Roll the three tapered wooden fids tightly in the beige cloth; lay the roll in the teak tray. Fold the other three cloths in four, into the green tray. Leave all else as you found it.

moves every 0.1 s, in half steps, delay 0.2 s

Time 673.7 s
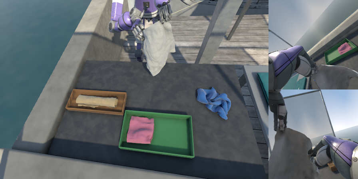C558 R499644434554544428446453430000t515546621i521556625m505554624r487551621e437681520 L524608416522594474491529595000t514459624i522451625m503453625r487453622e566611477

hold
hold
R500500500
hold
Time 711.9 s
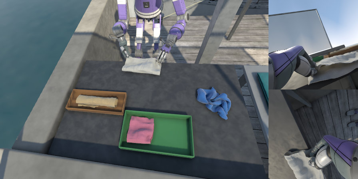C558 R463704453544521413491598518012t515533624i521560625m504560625r487560622e451700557 L522703439448561440510574566000t513459624i522452625m503453626r487453622e585693548

R499502516t500498500i500502500m500502500r500502500
R499504520t500494500i500506500m500506500r500506500
R498502522t500497500i500502500m500502500r500502500
R499504520t500493500i500507500m500506500r500507500
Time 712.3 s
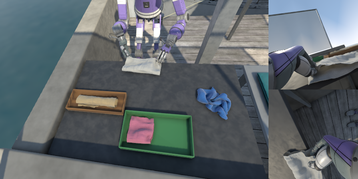C558 R463704455544521413491598518021t515529624i521565625m504565625r487565622e451700559 L522703439448561440510574566000t513459624i522452625m503453626r487453622e585693548

R499506516t500498500i500502500m500502500r500502500
R499508512t500493500i500507500m500507500r500507500
R499510512t500498500i500502500m500502500r500502500
R499512510t500493500i500507500m500507500r500507500
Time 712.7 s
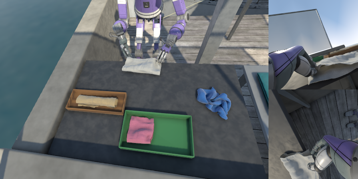C558 R463705459544521413491598518031t515524624i521570625m504570625r487571622e451700564 L522703439448561440510574566000t513459624i522452625m503453626r487453622e585693548

R499514510t500498500i500502500m500502500r500502500
R499518508t500493500i500507500m500507500r500507500e495500514
R500518504t500498500i500501500m500501500r500501500e495500512
R502518494t500494500i500505500m500506500r500506500e500500502
